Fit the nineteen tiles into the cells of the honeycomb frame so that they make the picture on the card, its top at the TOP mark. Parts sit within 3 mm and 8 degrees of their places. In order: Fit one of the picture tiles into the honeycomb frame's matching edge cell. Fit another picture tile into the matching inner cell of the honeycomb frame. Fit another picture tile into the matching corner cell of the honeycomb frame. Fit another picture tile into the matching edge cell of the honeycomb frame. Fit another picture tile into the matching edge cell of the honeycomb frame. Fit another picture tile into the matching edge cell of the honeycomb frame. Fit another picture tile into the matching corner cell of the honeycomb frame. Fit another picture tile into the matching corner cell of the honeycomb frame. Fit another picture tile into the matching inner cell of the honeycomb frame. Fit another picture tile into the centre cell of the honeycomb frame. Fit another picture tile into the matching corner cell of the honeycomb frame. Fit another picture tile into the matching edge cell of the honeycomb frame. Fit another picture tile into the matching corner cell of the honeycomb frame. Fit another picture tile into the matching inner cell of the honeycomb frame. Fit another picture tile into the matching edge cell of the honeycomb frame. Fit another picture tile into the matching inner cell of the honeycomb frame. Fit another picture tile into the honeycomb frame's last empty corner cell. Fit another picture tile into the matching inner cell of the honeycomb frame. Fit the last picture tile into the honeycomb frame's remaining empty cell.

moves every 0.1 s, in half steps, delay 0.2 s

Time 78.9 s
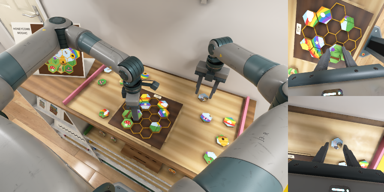C549 R572656384499600500588500452056e586572301 L489656356499600500498500400045e418576401

hold
L498498498498500500500
hold
hold
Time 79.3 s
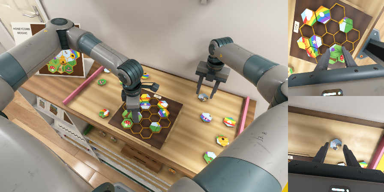C549 R573657385500600500588500453056e586573301 L489656354500600501501501400045e419577400

R498506500 L498506502
R498514500 L498514502
R498522498 L498518502
R498522498 L498518502
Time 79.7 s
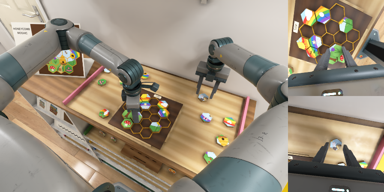C549 R573658385500600500588500452056e585573302 L489657354500600500501500400045e419578400

R498518498 L498516500
R498512500 L498512500
R498506500 L498508500
L498506500
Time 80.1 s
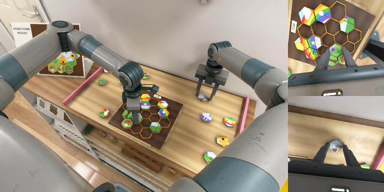C549 R573661385500600500588500452056e585575302 L489660354500600500501500400045e419580400

hold
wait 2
L498498500500500500500
hold
hold
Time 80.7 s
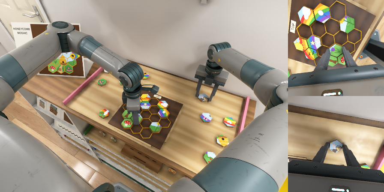C549 R573662385500600500588500453056e585576302 L489660354500600499501499400045e419580400

hold
R497498497500500500479 L498498500500500500511
hold
hold
hold
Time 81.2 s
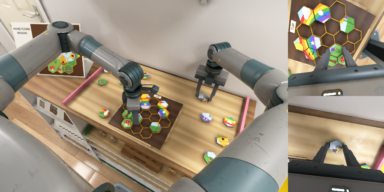C549 R573662385500600500588500452045e585576302 L489660354500600499501499400056e419580400

R498492500 L498494498
R496480499500502500500 L498486500502500498500
R493466496500508500500 L495474505502502498500
R481456492500520500500 L487466513502504500500
R468458489500538500500 L476464525500506500500
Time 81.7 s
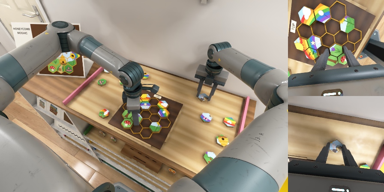C549 R573660385500600500588500452045e585574302 L489659355500600500501500400056e418579400

R449466482500560500500 L464470539500510500500
R435478479500578500500 L453480553500514500500
R422488474500592500500 L445490563500516500500
R414494472500602502500 L439494570500518500500
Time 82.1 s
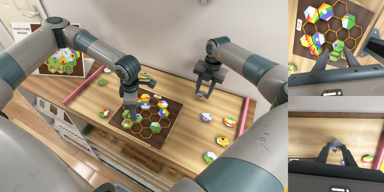C549 R567654383500600500573500432045e586571301 L485654360500600500497500400056e411575402

R411496469500608502500 L436496574500518500500
R411498469500610502500e493492513 L436498576500518500500e413486503
R409498469500610500500 L436498576500518500500e416486499
R409498469500610500500 L438498576502518500500
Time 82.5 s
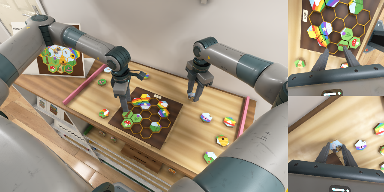C549 R553653378500600500522500402045e586570301 L475653372500600500487500401056e395574403

R409498469500610502500 L436498574502518500500
R411498469500610502500 L436498574500518500500
R411498469500610502500 L438498574500518500500
R411498469500610500500 L438498574500518500500
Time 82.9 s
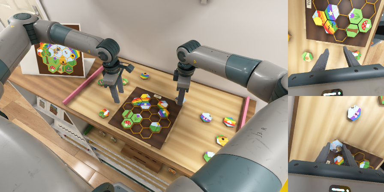C549 R538653373500600500459500409045e584569304 L464653385500600500476500403056e381572402

R411498469500612500500 L438498574502518500500
R411500468500612500500 L438498574502518500500
R411500468500612502500e468502534 L438500576502518500500
R411502468500612502500 L438502576502520500500
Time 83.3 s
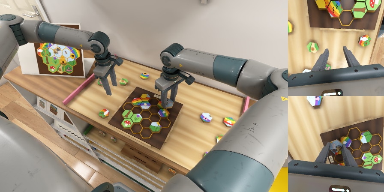C549 R523653369501600500412501453045e580569309 L454653398500600500465500406056e368572400

R412504470500608500500 L438504574502518500500
R422508472500596500500 L444508565502516500500e464500488
R435512477500580500500 L453512553500514502500e477498493
R453512481500558502500 L467514536500510502500
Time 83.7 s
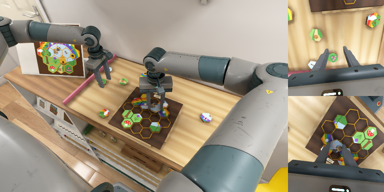C549 R509654364500600500400500508045e575569313 L444654409500600500456500410056e361572398

R471512485500538502500 L481512522
R485504493500520502500 L491502512502502500500
R495502495500510500500
hold
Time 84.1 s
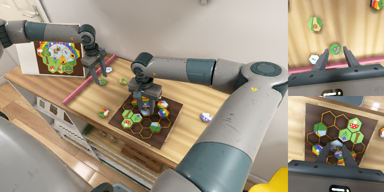C549 R500656361500600500411500545045e571572317 L438656417500600499451499413056e357572397

R500498498
hold
hold
hold
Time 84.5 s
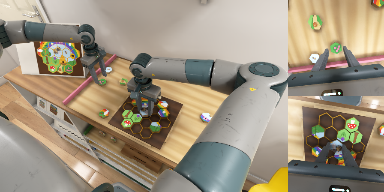C549 R499656361500600499413500549045e571573318 L437656418500600500450500413056e357572397

R501498496
R503498495 L503498497
hold
L503498497
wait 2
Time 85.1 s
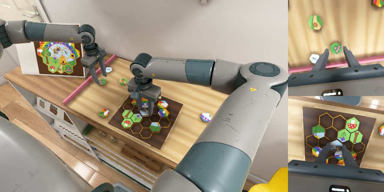C549 R500656361500600500413500549045e571573318 L438657418500600500450500413056e357572397

R500506498 L501506496
R501512496 L499514496
R501518496 L499520496
R500516498 L500520498
R500514498 L500518498
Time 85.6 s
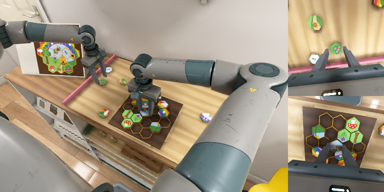C549 R500658361500600499413500549045e571574318 L437658418500600500450500413056e357573397

R500510498 L500514498
R501506496502500500500
hold
R501500496
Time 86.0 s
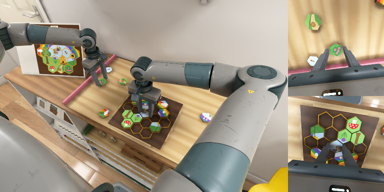C549 R500660361500600500413500549045e571575318 L437662418500600500450500413056e357575397

hold
hold
R500500498500500500511 L500498498500500500479
hold
hold
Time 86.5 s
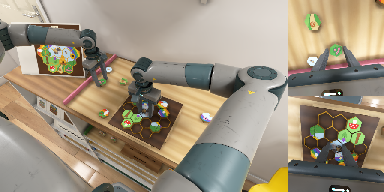C549 R500660361500600500413500549045e571575318 L437662418500600500450500413056e357575397

hold
R501492496 L501490496
R503480497 L503478495
R515470495500506500500 L510464484500498500500
R532462493500512500500 L524456468500496500500
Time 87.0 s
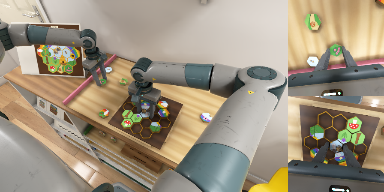C549 R500660361500600500413500549056e571575317 L437661418500600500450500413045e357574397

R562466487500522500500 L541458444500490500500
R592474484500532500500 L562468418500486500500
R621484480500542500500 L580480393500480500500e569490522
R638492478500550500500 L594490376500478500500
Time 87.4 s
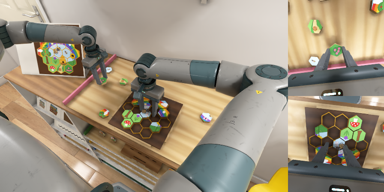C549 R506655360500600500417500556056e577572311 L442655412500600500453500411045e360572398

R649494476500554500500e576494400 L600494367500476500500
R653498475500554500500e569494397 L601498363498476500500
R656498474500554500500e559496401 L601498363498474500500
R656498474500554498500e553500401 L601500363498474500500
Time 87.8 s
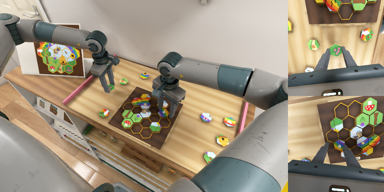C549 R530653357500600500437500578056e590570295 L458653392500600501465501406045e377571402

R655498476500556498500e543498409 L603498363498474500500
R653498475500556498500 L603498361498476500500
R653498477500556500500 L601498363500476500500
R653500475500554500500 L598502364500474500500
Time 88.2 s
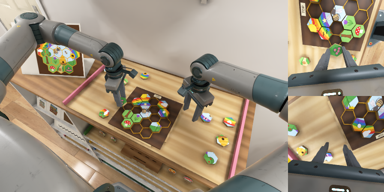C549 R553653353500600500461500592056e597570282 L473653372499600500478500402045e396573403

R643506477500550498500 L592506373500476498500
R626512479498544498500 L583510388498478498500
R598514485498536498500 L563512412498484498500e601516463
R568512491500526498500 L543512438498488498500e570512471
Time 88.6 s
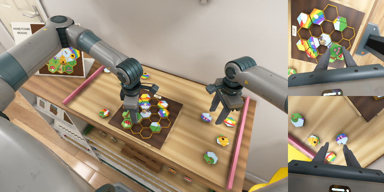C549 R579654349499600500492500600056e602571268 L490654349499600500493500400045e424576399

R538508494500516498500 L525510463e538508484
Re502500500 Le519510490
hold
hold
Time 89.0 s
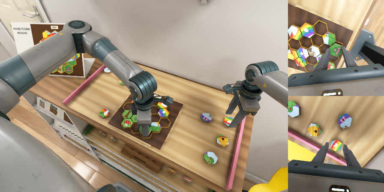C549 R594657347499600500511500599056e603573264 L500656336500600500501500400045e439578394

hold
hold
hold
hold
R494496501 L494498501
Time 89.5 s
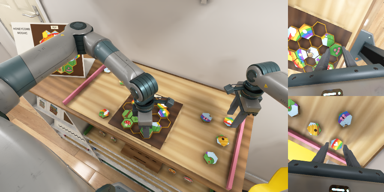C549 R594657347500600500511500599056e603572264 L500656336500600500501500400045e439579393

hold
hold
L496498501
hold
hold
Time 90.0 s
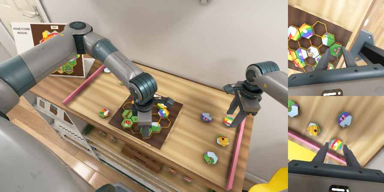C549 R594656347500600500511500599056e603572264 L500656336500600500501500400045e438579394

hold
R498506500 L498506500
R498516502 L498512500
R498522502 L498518498
R498522502 L498516498
R498516502 L498514500
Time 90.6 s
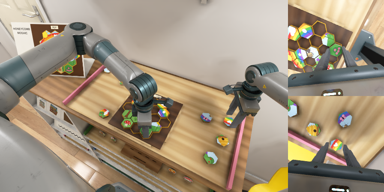C549 R594659348500600500511500599056e603573265 L500658336500600500501500400045e438580394

R496512499 L496510499
R496506499 L496506499
hold
hold
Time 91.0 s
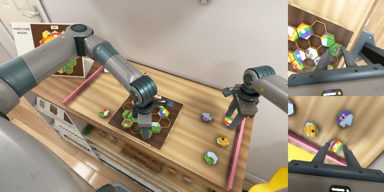C549 R594662348500600500511500599056e603574265 L500660336500600500501500400045e438581394

hold
R496498499500500500479 L498500500500498500511
hold
hold
hold
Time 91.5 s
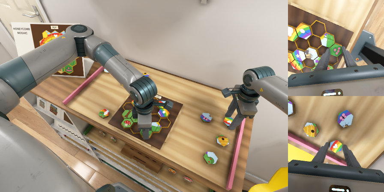C549 R594662348500600500511500599045e603575265 L500660336500600500502500400056e438581393

R498496500 L498496500
R496484499 L496486499
R494470501500496500500 L494474501500502500500
R483458504500484498500 L489466504500504500500
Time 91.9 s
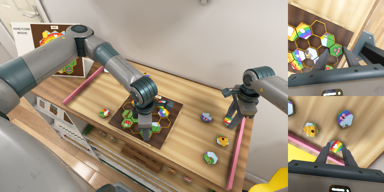C549 R594661348500600500511500599045e603574265 L500660336500600500502500400056e438581393

R469454509500468498500 L480464508500506500500
R449462519500444500500 L468470515500510498500
R429472525500424500500e488486542 L456478521500514500500
R410486533500404500500e486492554 L444488528500518500500
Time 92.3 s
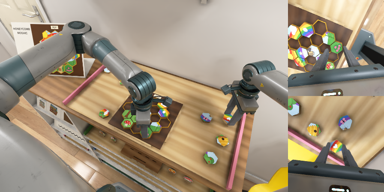C549 R590655349500600500495500600045e603572266 L497655337500600500499500400056e436577395

R397492536500390500500e480496563 L437494533500522500500
R391496539500380500500e474500570 L431498534500522500500
R386496540500376500500e471500573 L430498536500524500500
R386496540500376500500e468504577 L430498536500522500500
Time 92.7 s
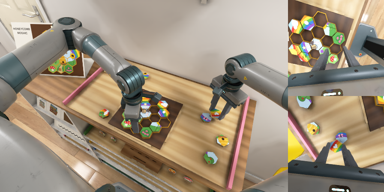C549 R574653355500600500438500579045e600570276 L488653343500600500487500401056e425576399

R386498540500376502500e463506580 L430498536500524500500
R386498542500376502500e459504581 L430500536502522500500
R386498542500376502500e455504582 L430500536502524500500
R386498542502374500500e450504583 L431500534500524502500
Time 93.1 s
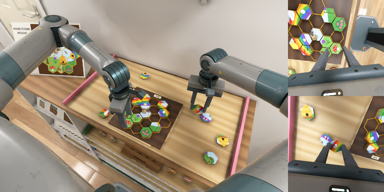C549 R555653362500600500401500517045e594570289 L476653349501600500473500404056e411575402

R386498540502374500500e447504580 L431498534500524502500
R386498540502376500500e441504581 L431498534500522502500
R388498540500376500500e436504582 L430498536500522500500
R391500539500378500500e433506579 L431500534500522500500
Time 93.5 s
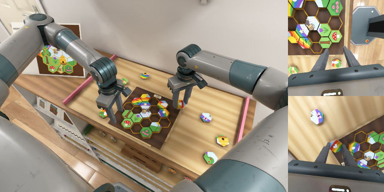C549 R535653370500600500416500445045e585570302 L465653355500600500460500408056e396573403

R395502538500382500500e434506573 L435504533500522500500
R407508532500396502500 L444508528502518500500
R424512526500414502500 L454512522502516500500
R445514518502438502500 L468514515
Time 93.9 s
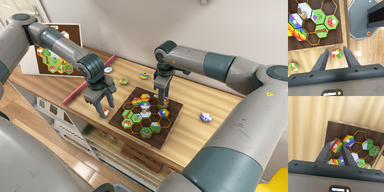C549 R517654377500600500471500404045e574571315 L453654361501600500449500414056e381573403

R465512510502460500500 L479512510500508502500
R483506504502478500500 L489508504
hold
hold
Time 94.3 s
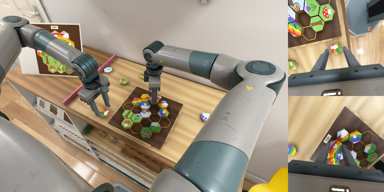C549 R510656379500600500500500400045e569573320 L449656364500600500444500417056e375574402

hold
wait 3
R503500495 L503498497
hold
hold
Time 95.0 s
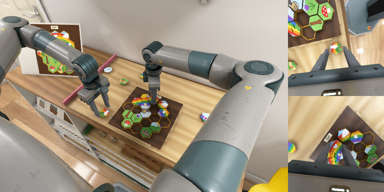C549 R510656379500600500501500400045e569573320 L449657364500600500444500417056e375574402

L501498496
L501498496
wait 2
R500504498 L501506496
R500510498 L501516496e504504501
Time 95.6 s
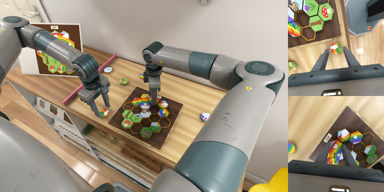C549 R510656379500600500501500400045e569573319 L449657364500600500444500417056e375574402

R500516498 L501522496e500510502
R500516498 L500522498
R500514498 L500518498
R500510498 L500512498
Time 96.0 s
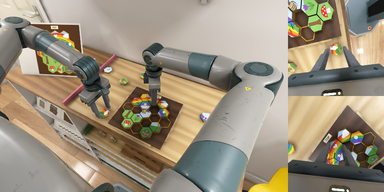C549 R510659379500600500501500400045e569574320 L449660363500600500444500417056e376576402

L500506498
hold
hold
hold
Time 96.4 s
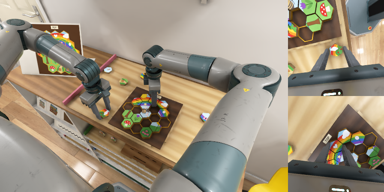C549 R510660379500600500501500400045e569575320 L449662363500600500444500417056e376577402

R500500498500500500511 L500500498500500500479
hold
hold
hold
R501492496 L501492496500498500500
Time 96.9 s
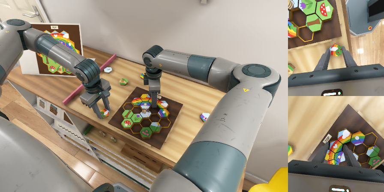C549 R510661379500600500501500400056e568575320 L449662363500600500444500417045e376577402

R503480495 L503478497
R517468489500494500500 L508464500500486500500
R539462480500484500500 L520456504502470500500
R571464467500468500500 L535460508500444500500
R605472454500454500500 L552468514500418500500e544488506
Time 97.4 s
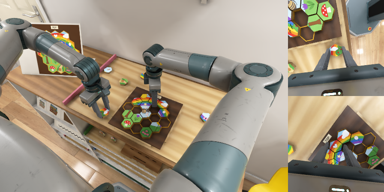C549 R511657379500600500503500400056e571573318 L450658364500600500448500415045e376575402

R632484442500444500500 L566480517500396500500e556494507
R648492435500436500500 L574488519502384500500e566500507
R655498432500432500500 L577496522502378500500e567512505
R655500431500432500500 L577500522502374498500e565518502
